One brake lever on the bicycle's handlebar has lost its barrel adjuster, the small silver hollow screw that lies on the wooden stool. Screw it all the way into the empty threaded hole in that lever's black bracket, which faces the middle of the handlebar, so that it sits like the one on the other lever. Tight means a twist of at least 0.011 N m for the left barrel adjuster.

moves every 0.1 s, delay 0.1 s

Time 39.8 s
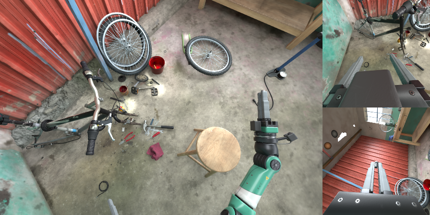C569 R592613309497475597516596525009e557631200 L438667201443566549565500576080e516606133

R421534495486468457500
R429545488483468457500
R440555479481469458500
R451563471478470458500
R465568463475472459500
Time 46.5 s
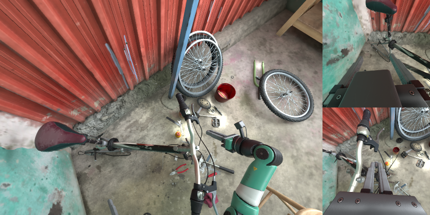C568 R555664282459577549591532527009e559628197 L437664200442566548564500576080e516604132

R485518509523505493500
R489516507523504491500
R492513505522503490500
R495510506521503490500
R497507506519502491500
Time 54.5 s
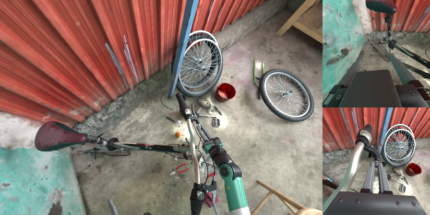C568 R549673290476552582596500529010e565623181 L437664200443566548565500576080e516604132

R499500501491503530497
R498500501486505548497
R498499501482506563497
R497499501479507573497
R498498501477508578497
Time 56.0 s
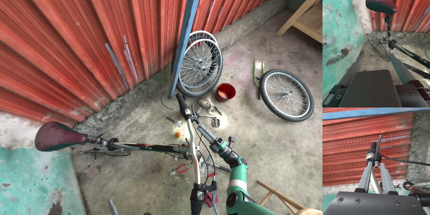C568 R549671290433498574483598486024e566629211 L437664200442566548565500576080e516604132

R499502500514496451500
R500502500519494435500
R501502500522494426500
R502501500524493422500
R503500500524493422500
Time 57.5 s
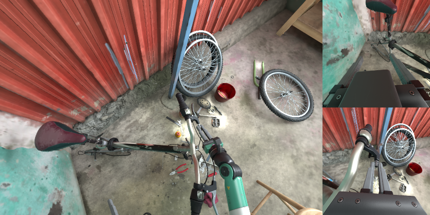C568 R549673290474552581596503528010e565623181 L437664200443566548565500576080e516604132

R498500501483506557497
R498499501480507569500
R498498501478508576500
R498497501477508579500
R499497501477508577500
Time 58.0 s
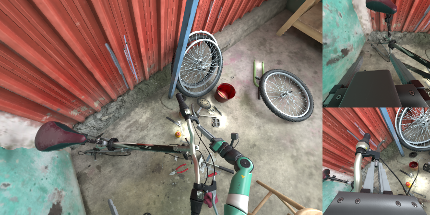C568 R548672290440533573557581511010e557628198 L437664200443566548565500576080e516604132

R500497502478507571500
R500498502481506558500
R501498502486504543515
R501499502491503526500
hold
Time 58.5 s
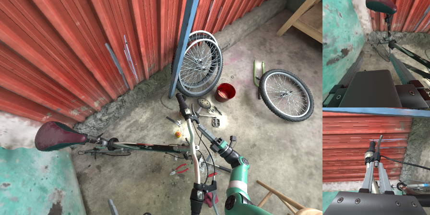C568 R548671290432501574490599489021e564629209 L437664200443566548565500576080e516604132

hold
R500501499501500496500
R500501500506498479500
R499502500512496459500
R500502499517495441500
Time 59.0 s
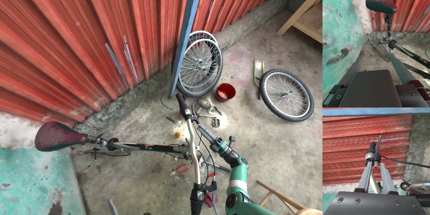C568 R548672290432503574492599489025e565629210 L437664200442566548564500576080e516604132

R500502499521494429500
R502501500523493423500
R503500500524493421500
R504499501524493423500
R504497501522493429500
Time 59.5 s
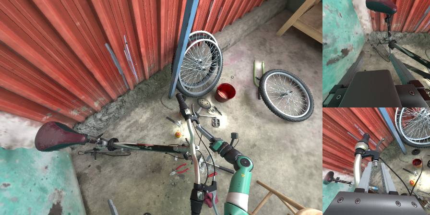C568 R548674290448543574575565515025e556627195 L437664200442566548564500576080e516604132

R504495501519494443500
R503493502515496458483
R501494502510497475500
hold
hold
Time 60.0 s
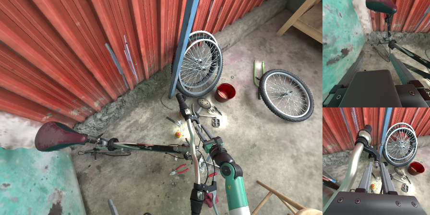C568 R549672290475552582596502529015e564624181 L437664200442566548564500576080e516604132

hold
hold
R500501500499501505497
R500502500494502518500
R499502500490504533500
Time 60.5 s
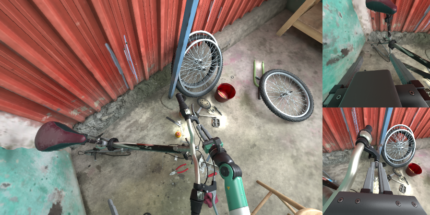C568 R549672290474551582596504528009e564623181 L437664200442566548564500576080e516604132

R498502500484505551500
R498501500481506564500
R497500500478507574500
R498499500476507578500
R498499500476507578500
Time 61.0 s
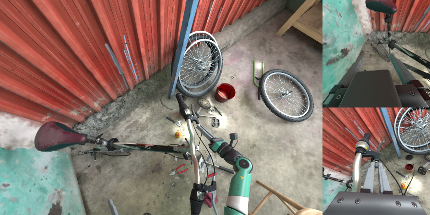C568 R549672290446539574571569516009e556627192 L437664200443566548564500576080e516604132

R498499500476507575500
R499498500480506563500
R499499500484505549500
R499499501489503531500
hold
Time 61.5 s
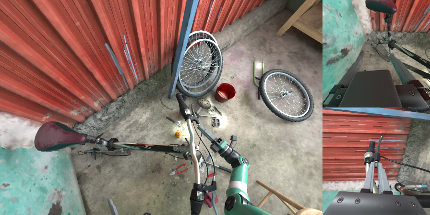C568 R549672290432502574493599490009e564629209 L437664200443566548565500576080e516604132

hold
hold
hold
R499500500500500501500
hold
hold
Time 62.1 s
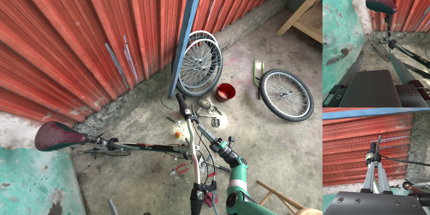C568 R549672290433499574483598486009e566629211 L437664200443566548564500576080e516604132

hold
R499500501500500500515
hold
hold
hold
R500500500500500499500
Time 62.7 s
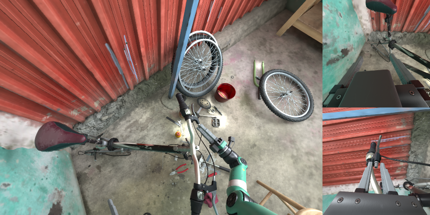C568 R548672290433499574483597486024e566629211 L437664200442566548564500576080e516604132

R500500500504499485500
R500501500509497467500
R499502499516495447500
R501502499520494433500
R501501500523493425500
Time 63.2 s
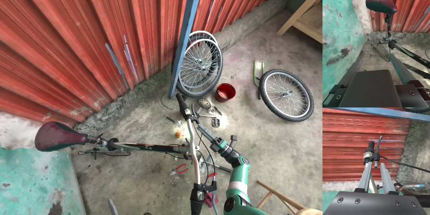C568 R548672290433515573516599496024e560629204 L437664200442566548564500576080e516604132

R502500500524493422500
R503499501524493422500
R504499500523493426500
R504496501520494437500
R504495501516495451483
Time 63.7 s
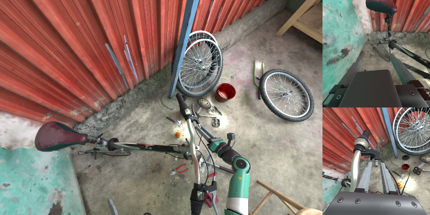C568 R548674290456548576587546521024e557626188 L437664200442566548564500576080e516604132

R502493502512497469500
hold
hold
hold
R500499501497501512500
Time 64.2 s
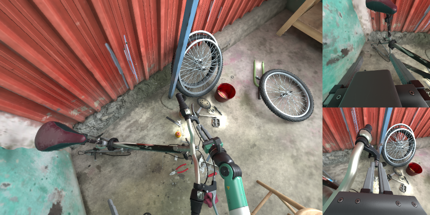C568 R549673290475552582596500529010e565623181 L437664200443566548565500576080e516604132

R499499501492503527497
R498500501487504544500
R498499501483506560500
R497498501480507571500
R498498501478508577500
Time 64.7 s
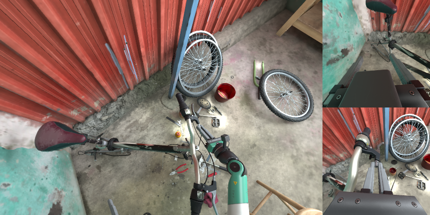C568 R549673290460549577590536524009e558625186 L437664200442566548564500576080e516604132

R498497501477508579500
R499497501477508577500
R500497501479507569500
R500498501482505555500
R501498501487504539515
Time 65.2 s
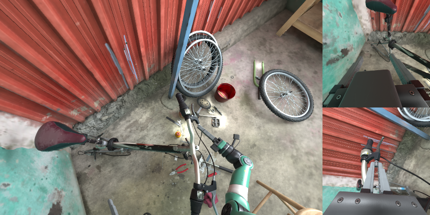C568 R548672290433514573517598498009e561629205 L437664200443566548565500576080e516604132

hold
hold
R500500500
R500501500502499493500
R500502500507498476500
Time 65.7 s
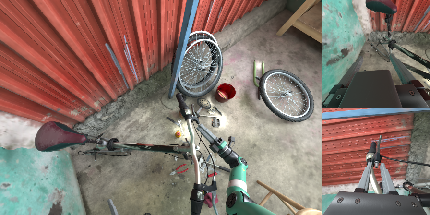C568 R549671290433499574483598486024e566629211 L437664200442566548565500576080e516604132

R499502500513496456500
R500502500518494438500
R500502500521493428500
R502501500523493422500
R503500500524493422500
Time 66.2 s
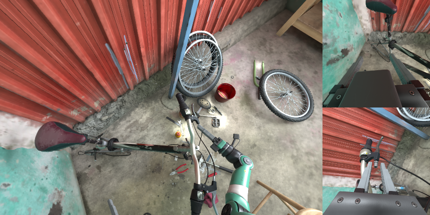C568 R548673290435524572537593502024e559629202 L437664200442566548564500576080e516604132

R504499500524493423500
R504497501522493432500
R504495501518494445500
R503493502514496462483
R501494502509498478500
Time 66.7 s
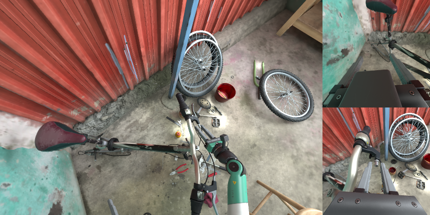C568 R549674290467552579594520526024e560624184 L437664200442566548564500576080e516604132

hold
hold
R500500501498501506500
R499501501494502521497
R498501501489504537500
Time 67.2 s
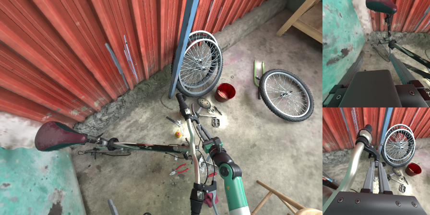C568 R549672290475552582596500529010e565623181 L437664200443566548565500576080e516604132

R498501500484505554500
R497500500481506567500
R497499501478507575500
R498498501477508579500
R498498501476508578500
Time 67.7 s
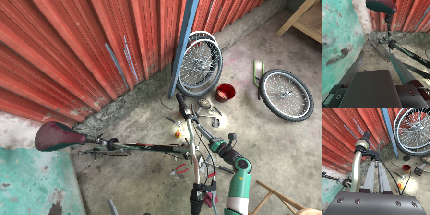C568 R549672290448541575575564518009e556627193 L437664200443566548564500576080e516604132

R499498501477507573500
R500498501480506561500
R500498501485505546515
R500499501490503528500
hold
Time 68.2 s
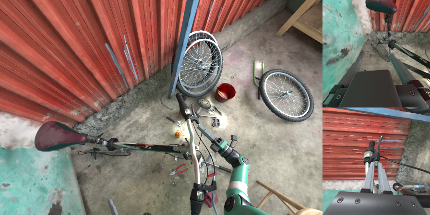C568 R548672290432504573496599491009e564629209 L437664200443566548565500576080e516604132

hold
R500500501499500502500
hold
R500501500500500497500
R500501500505499482500
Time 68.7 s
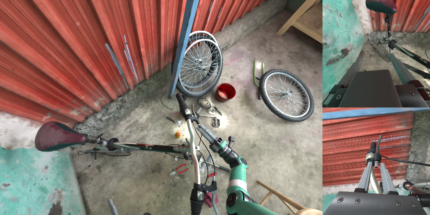C568 R548671290433499574483598486024e566629211 L437664200442566548565500576080e516604132

R500501500511497464500
R499501500517495444500
R500502500521494431500
R501502500523493424500
R503501500524493421500
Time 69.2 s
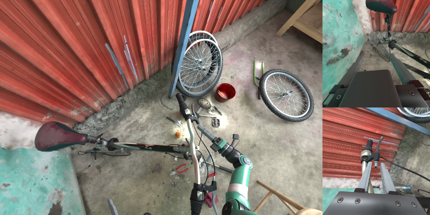C568 R548672290434520572529596500024e560629203 L437664200442566548564500576080e516604132

R504499500523493423500
R504498500522493427500
R504495501519494440500
R503494502516495454483
R502493502511497472500
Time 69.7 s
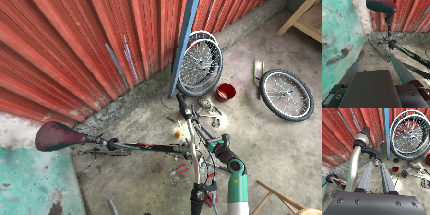C568 R549674290468553579595519526024e562624183 L437664200442566548564500576080e516604132

hold
hold
R499499501500500501500
R499501501496502515500
R499501501491503530497
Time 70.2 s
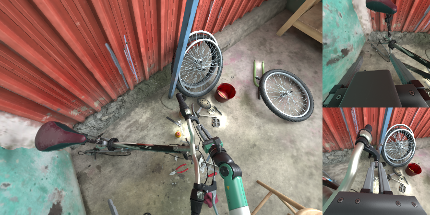C568 R549672290475552582596501529010e564624181 L437664200443566548565500576080e516604132

R498501500486505548500
R497500500482506562500
R497499500479507572500
R497499501477508578500
R498498501477508579500
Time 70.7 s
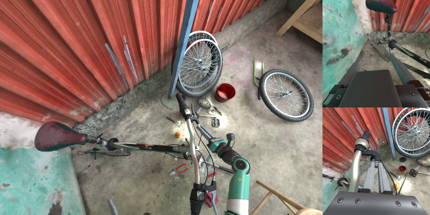C568 R549672290447541574574565517009e556627195 L437664200443566548564500576080e516604132

R498498501477508576500
R499498501479506566500
R500498501483505552500
R500499501488503535500
R500499501493502520500
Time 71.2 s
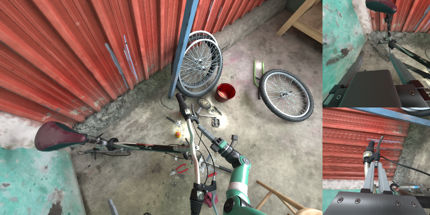C568 R548672290432506573500600492009e563629208 L437664200443566548565500576080e516604132

hold
hold
hold
hold
R500500501500500500515
hold
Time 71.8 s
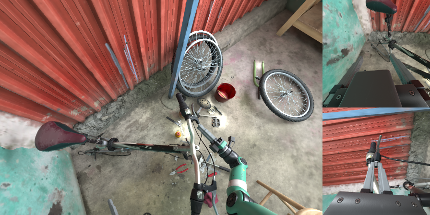C568 R549671290433499574483598486009e566629211 L437664200442566548564500576080e516604132

hold
hold
hold
R499501500503499489500
R499501500508497471500
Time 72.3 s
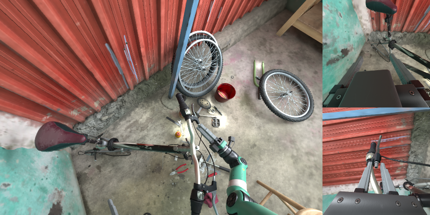C568 R549672291433499574484598486024e566629211 L437664200442566548564500576080e516604132

R499502500514496451500
R500502499519494435500
R501502499522493426500
R502501500524493422500
R503499501524493422500
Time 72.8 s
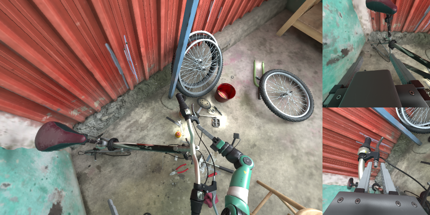C568 R548673290438531572550587506024e559628201 L437664200442566548564500576080e516604132

R504499501524493424500
R504496501521493434500
R504494501518495448483
R503493502513496466500
R501495502508498481500
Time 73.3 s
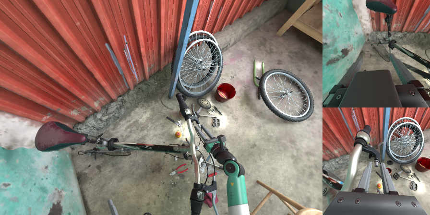C568 R549673290472552581596508528020e563624182 L437664200442566548564500576080e516604132

R500497501
hold
hold
R499499501500500501497
R500500501497501510497
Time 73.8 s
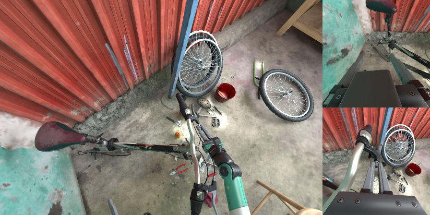C568 R549672290476552582596499529010e565623181 L437664200443566548565500576080e516604132

R499501501493503524497
R498501500488504540500
R498501500483506557500
R497500500480506569500
R497499500478507576500
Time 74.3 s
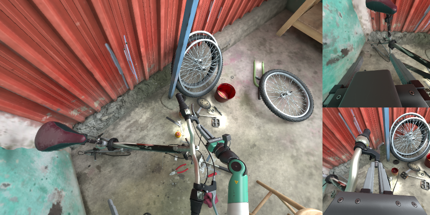C568 R549673290458548577588541523010e558625186 L437664200442566548564500576080e516604132

R498498501477508579500
R498498501476507577500
R499498501477507571500
R499498501481505558500
R500499501486504542515
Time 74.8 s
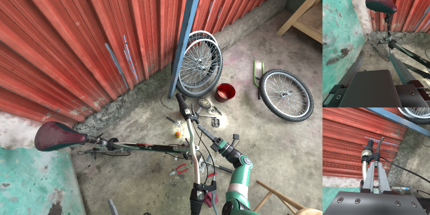C568 R548672290432511573512599496009e561629205 L437664200443566548565500576080e516604132

R500499501491502525500
hold
hold
R500501499500500496500
R499501500506498479500
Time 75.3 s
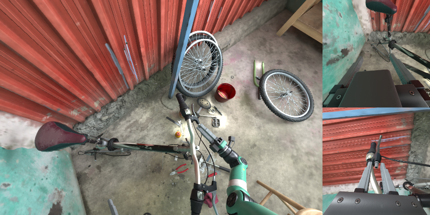C568 R549671291433499574483598486024e566629211 L437664200443566548565500576080e516604132

R499502500512497460500
R499502500518495441500
R501502499521494429500
R502501500523493423500
R503500500524493421500
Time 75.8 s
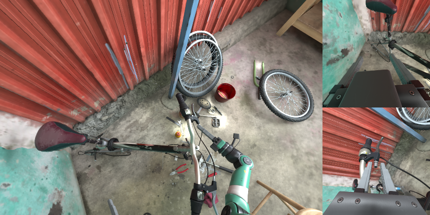C568 R548673290436527572542591504024e560629203 L437664200442566548564500576080e516604132

R504499501523493423500
R504498501522493429500
R504495501519494443500
R503494502515495458483
R501494502510497475500
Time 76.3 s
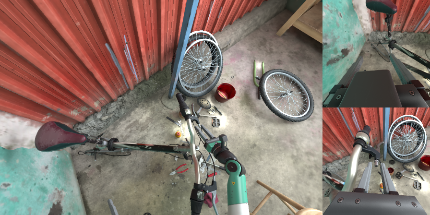C568 R549673290469552579595516527024e560625184 L437664200442566548564500576080e516604132

hold
hold
hold
hold
R500501500498501505497
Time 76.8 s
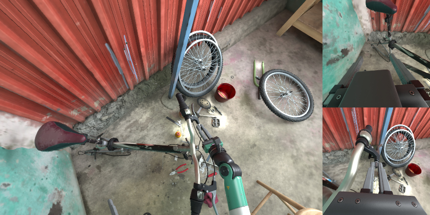C568 R549672291475552582596499529010e565624181 L437664200442566548565500576080e516604132

R499502500494502518497
R499502500490504533500
R498502500485505551500
R497501500481506565500
R497500500478507574500
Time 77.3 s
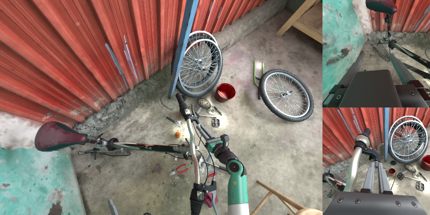C568 R549672291457547577587543523010e557626188 L437664200442566548564500576080e516604132

R497499500476508578500
R498499500476508578500
R498498500477507575500
R499498500480506563500
R499499500484504549500
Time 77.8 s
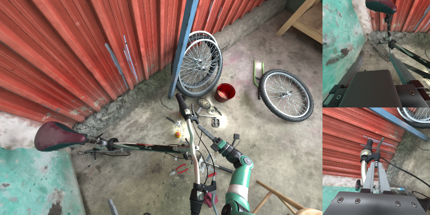C568 R548672290433514573519598498009e560629204 L437664200443566548565500576080e516604132

R499499501489503531500
hold
R499500501497501507500
hold
hold
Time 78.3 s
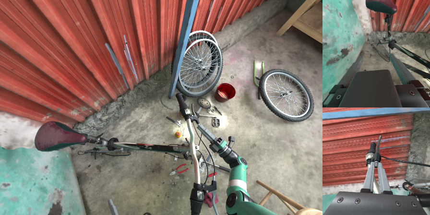C568 R549672291433499574483598486009e566629211 L437664200443566548565500576080e516604132

hold
R499500500500500500515
hold
hold
hold
R500500500500500499500
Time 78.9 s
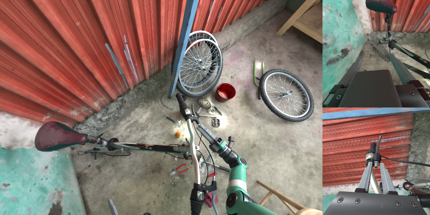C568 R548672291433499574483598486024e566629211 L437664200442566548564500576080e516604132

R500500500504498486500
R500501500509497468500
R500502500515495448500
R501502500520494433500
R501502500523493425500
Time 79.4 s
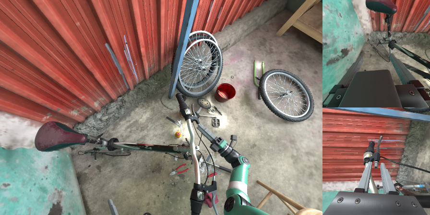C568 R548672291432510573508599493024e562629207 L437664200442566548564500576080e516604132

R502501500524493421500
R503500501524493422500
R504498500523493425500
R504496501520494437500
R504494501517495451483
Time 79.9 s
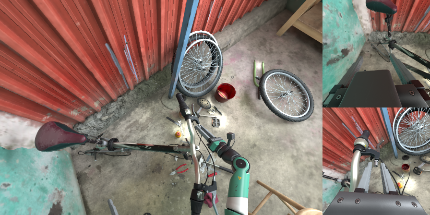C568 R548674290460550577590537523024e559625185 L437664200442566548564500576080e517604132

R502493502512497469500
hold
hold
hold
hold
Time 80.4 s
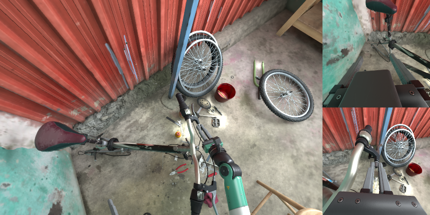C568 R549672291476552582596500528010e565624181 L437664200443566548565500576080e516604132

R500500501500500501497
R500501500496501512497
R499501500492503527497
R498501500486504544500
R498501500482506560500
